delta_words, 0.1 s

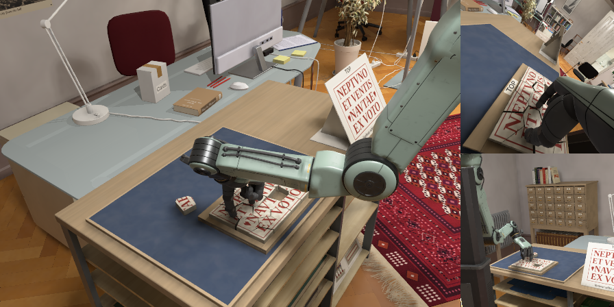R -4 718 842, 0 100 -1, 71 0 70, 35, tips 20 19 149, 20 91 150, 8 54 76, -13 52 67. Base. Camera 777, -3 55 84, 100 5 0

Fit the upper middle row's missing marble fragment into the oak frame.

R up 3 tipaway 0 open 4t500498500i500504500m500500500r500500500 B500500500
